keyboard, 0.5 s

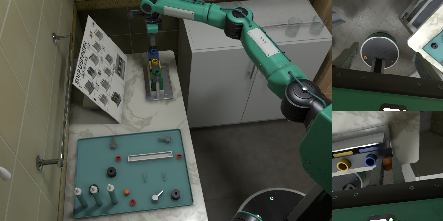R -63 1006 1173, 1 100 1, -11 -1 99, 17. L 141 814 174, 0 100 0, -56 0 83, 110. Base. Camera 1175, 0 79 61, 100 0 0

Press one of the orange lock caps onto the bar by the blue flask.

R> f12 s1 x9
